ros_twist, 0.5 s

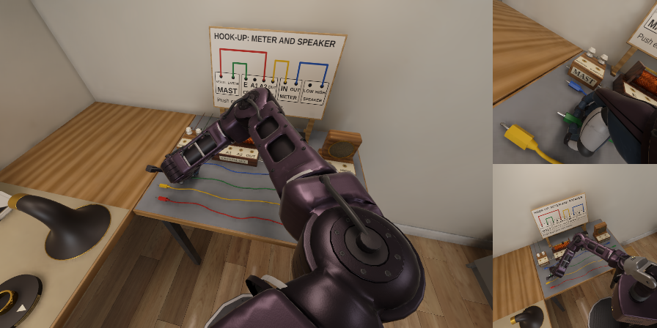R 563 -204 -4, 19 18 -97, 56 -82 -5, 2, tips 15 28 89, 17 48 89, 5 37 60, -8 34 53, -18 33 48. Base. Head -46 49. Camera 106 -58 558, 46 -47 -75, -72 -70 0

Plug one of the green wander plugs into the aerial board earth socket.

twist: {linear: {x: -0.001, y: 0.000, z: 0.049}, angular: {x: 0.00, y: 0.00, z: 0.00}}
gripper: {position: 0.000}
thumb: {thumb_x: -0.001, thumb_y: -0.012, thumb_z: 0.008}
index: {index_x: -0.003, index_y: 0.011, index_z: 0.010}
middle: {middle_x: 0.000, middle_y: 0.000, middle_z: -0.007}
ring: {ring_x: 0.000, ring_y: 0.000, ring_z: -0.005}
little: {little_x: 0.000, little_y: 0.001, little_z: -0.005}
cmd_vel: {linear: {x: 0.000, y: 0.000}, angular: {z: 0.000}}
head: {pan: 0.00, tilt: 0.00}
